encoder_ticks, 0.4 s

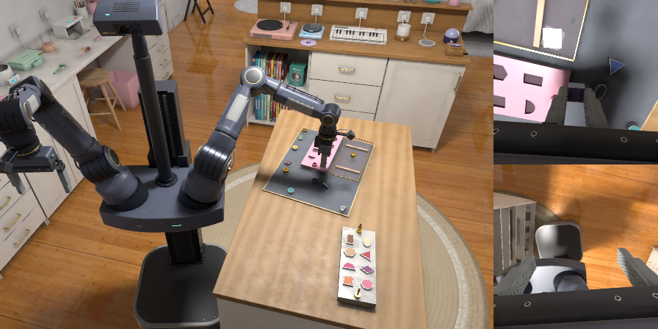R joints -12 11 14 67 -22 111 20, 396 -203 1284, 0 0 -100, 0 -100 0, 110. L joints -19 -48 -85 90 -55 75 4, -63 634 962, 1 0 -100, 95 -31 1, 21. Torso joints 531. Base. Camera 1144 317 1983, -76 1 -65, 2 100 -1
1910,2168,2208,2811,1799,3305,2274,110,1837,1499,1079,3069,1419,2901,2096,21,531,0,0,2048

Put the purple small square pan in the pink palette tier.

1910,2168,2208,2812,1799,3304,2274,110,1898,1422,1078,2974,1380,2945,1881,0,531,0,0,2048
